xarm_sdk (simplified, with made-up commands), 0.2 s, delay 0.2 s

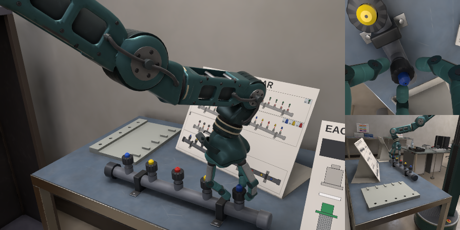R 566 21 91, 23 -10 -97, 87 -42 25, 41, tips 0 -29 152, 25 15 152, -25 14 152. Base. Camera 120 -509 556, 44 82 -37, 87 -49 -6
arm.set_servo_cartesian([565.9, 21.1, 90.6, 165.7, -0.3, 64.4])
arm.set_gripper_position(236)
arm.move_thumb(0.0, -28.6, 152.0)
arm.move_index(25.3, 14.6, 152.4)
arm.move_middle(-24.8, 14.3, 152.0)
base.move(0.0, 0.0, 0.0)

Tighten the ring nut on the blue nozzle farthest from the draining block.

arm.set_servo_cartesian([564.8, 22.1, 90.4, 166.3, -0.2, 119.5])
arm.set_gripper_position(235)
arm.move_thumb(0.0, -28.9, 152.0)
arm.move_index(25.3, 14.4, 152.4)
arm.move_middle(-25.3, 14.8, 151.9)
